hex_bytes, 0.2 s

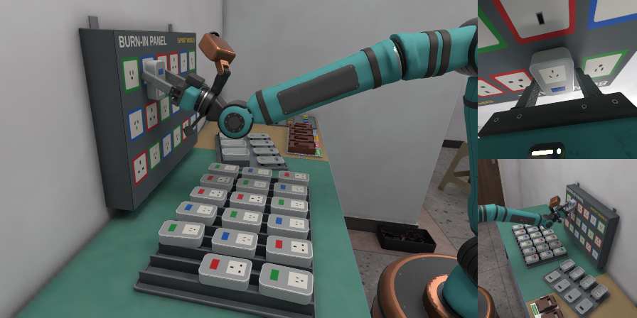R -197 96 730, -90 -42 14, -17 5 -98, 69. Camera 437, 2 39 92, 100 -4 0

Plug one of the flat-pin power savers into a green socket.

7EA7FB7F1800800800605
